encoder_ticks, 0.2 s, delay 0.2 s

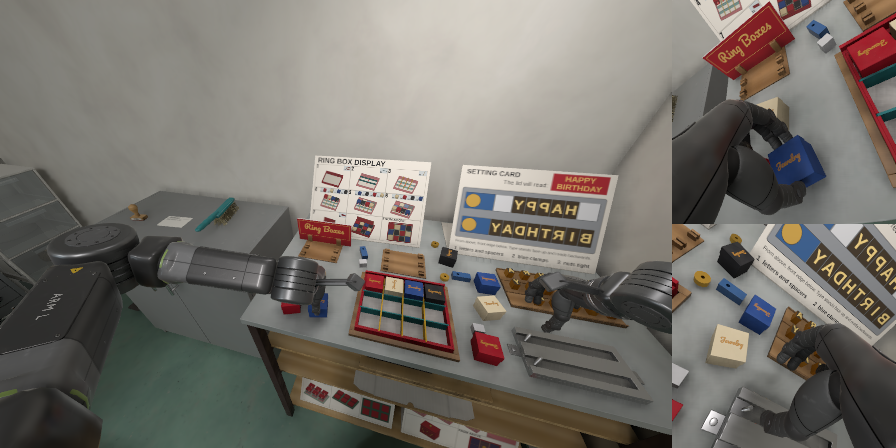R joints 99 69 -101 111 -120 59 -126, 510 -330 93, 0 0 -100, 100 -4 0, 56, tips 15 12 124, 24 82 126, 6 83 125, -10 40 67, -21 39 60. L joints 91 47 -99 127 45 -86 98, 443 166 60, 0 0 -100, -97 -23 0, 44, tips 15 -17 124, 24 -76 125, 7 -76 125, -10 -41 62, -21 -39 56. Torso joints 257. Base. Head 15 31. Camera 116 22 543, 79 22 -58, 26 -97 -2
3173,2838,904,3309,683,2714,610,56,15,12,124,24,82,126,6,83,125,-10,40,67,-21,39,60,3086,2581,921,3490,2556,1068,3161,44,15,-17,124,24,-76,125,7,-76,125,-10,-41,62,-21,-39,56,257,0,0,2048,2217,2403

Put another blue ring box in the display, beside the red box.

3174,2839,905,3310,684,2715,609,56,15,11,124,24,83,126,6,82,124,-10,40,67,-21,39,60,3155,2486,976,3424,2661,1047,3103,29,15,-26,123,23,-71,125,7,-71,124,-10,-41,58,-21,-39,54,256,0,0,2048,2216,2403
